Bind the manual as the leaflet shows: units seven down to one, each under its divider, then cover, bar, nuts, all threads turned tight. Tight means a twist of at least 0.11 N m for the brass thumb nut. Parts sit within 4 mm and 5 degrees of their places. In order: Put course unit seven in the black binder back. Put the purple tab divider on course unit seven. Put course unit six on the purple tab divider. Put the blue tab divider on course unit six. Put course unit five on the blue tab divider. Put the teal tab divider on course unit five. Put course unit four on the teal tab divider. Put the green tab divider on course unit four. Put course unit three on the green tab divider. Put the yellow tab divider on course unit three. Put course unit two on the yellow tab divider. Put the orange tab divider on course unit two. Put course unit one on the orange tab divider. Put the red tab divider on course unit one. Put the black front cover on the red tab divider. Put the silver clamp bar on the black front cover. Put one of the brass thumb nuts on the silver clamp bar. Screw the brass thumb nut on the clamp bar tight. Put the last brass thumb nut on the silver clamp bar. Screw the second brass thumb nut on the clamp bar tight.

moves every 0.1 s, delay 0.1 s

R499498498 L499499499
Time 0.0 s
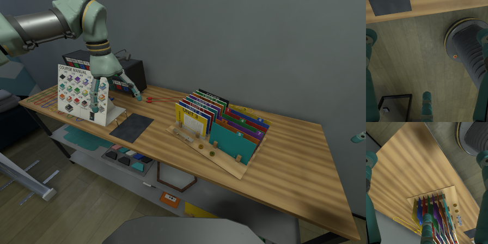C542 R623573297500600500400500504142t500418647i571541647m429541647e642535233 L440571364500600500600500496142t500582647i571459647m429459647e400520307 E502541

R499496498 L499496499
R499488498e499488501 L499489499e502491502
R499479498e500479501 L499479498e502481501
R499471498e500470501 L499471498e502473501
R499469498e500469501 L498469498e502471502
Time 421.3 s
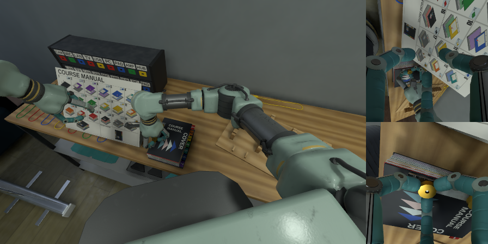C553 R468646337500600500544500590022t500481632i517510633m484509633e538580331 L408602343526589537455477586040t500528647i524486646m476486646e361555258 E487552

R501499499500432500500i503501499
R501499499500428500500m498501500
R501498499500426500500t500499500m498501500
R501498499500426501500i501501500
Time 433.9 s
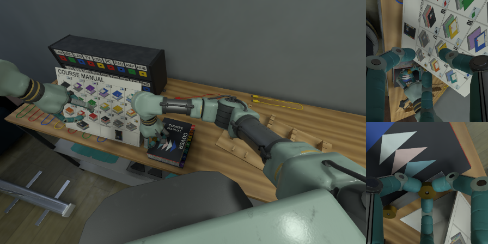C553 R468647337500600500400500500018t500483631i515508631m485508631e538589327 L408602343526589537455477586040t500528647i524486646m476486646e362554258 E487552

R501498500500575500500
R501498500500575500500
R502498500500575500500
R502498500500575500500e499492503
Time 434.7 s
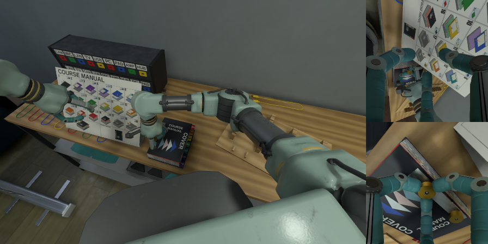C553 R468647337500600500507500600018t500482631i515508631m485508631e538583330 L408602343526589537455477586040t500528647i524486646m476486646e362554258 E487552

R502498500500530500500
hold
hold
hold
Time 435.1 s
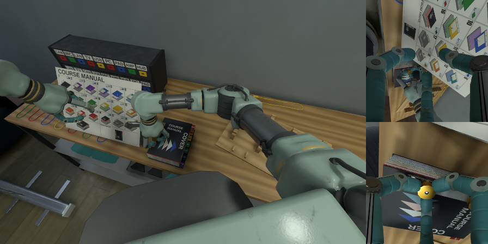C553 R468647337500600500550500587018t500482631i515508631m485508631e538581331 L408602343526589537455477586040t500528647i524486646m476486646e362554258 E487552

hold
Rt500504498i495498497m505497497
Rt500501500i499500500m501500500
R501499499t500499500i501501500m499501500
R501499499t500497500i502502500m498501500
Rt500496499i503502499m497502499
hold
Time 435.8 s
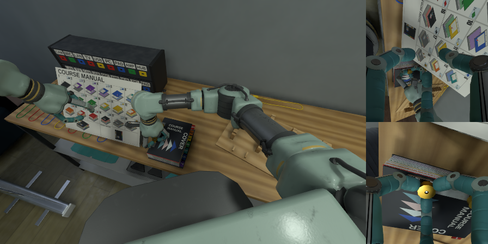C553 R468647338500600500551500586022t500480632i516509632m483509632e538580331 L408602343526589537455477586040t500528647i524486646m476486646e362554258 E487552

Ri502501500m498501500
Rt500499501i502501501m499501501
R501498499500488500500m499501501
R501498499500466500500
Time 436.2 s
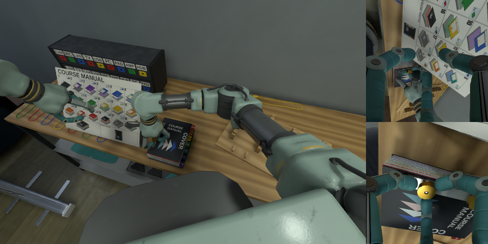C553 R468647338500600500550500586028t500477632i519511632m481510632e538581331 L408602343526589537455477586040t500528647i524486646m476486646e362554258 E487552

R501499499500445500500i501501501e499512495
R501499499500432501500
R501499499500428501500
R502499499500426501500
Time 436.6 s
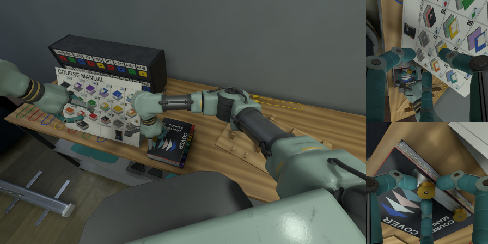C553 R468647337500600500496500600030t500477632i520511633m480511632e538583330 L408602343526589537455477586040t500528647i524486646m476486646e362554258 E487552

R502498499501425500500
R502499499501425500500m499501501e498512494
R501498499500425500500
R501499499500425500500
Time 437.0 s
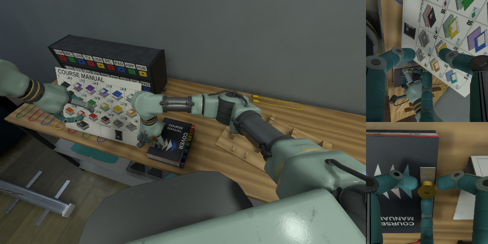C553 R468647338500600500432500573030t500477632i520512633m480511632e538586329 L408602343526589537455477586040t500528647i524486646m476486646e362554258 E487552

R501499499500425500500
R501499499500426500500e496511494
R501498500500426500500
R501499499500426500500
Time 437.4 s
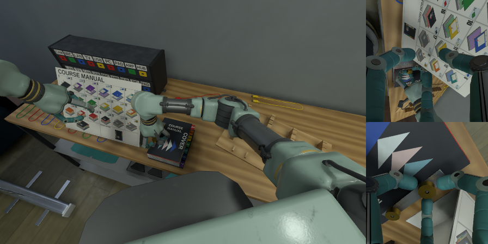C553 R468647338500600500400500490031t500477632i520512633m480512633e538589327 L408602343526589537455477586040t500528647i524486646m476486646e362555258 E487552

R501499499500425500500
R501499499500425500500e496511494
R501498499500425501500
R501499499500425501500
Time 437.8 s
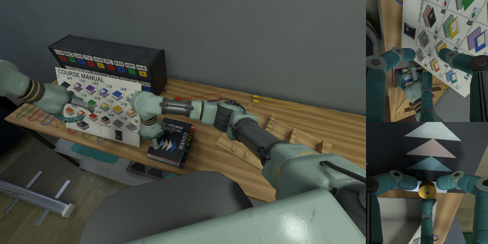C553 R468647338501600499439500421031t500477632i520512633m480512633e537592326 L408602343526589537455477586040t500528647i524486646m476486646e362554258 E487552

R501498499500425501500
R501499499500425500500e495510493
R501498499501426500500
R501498499501426500500
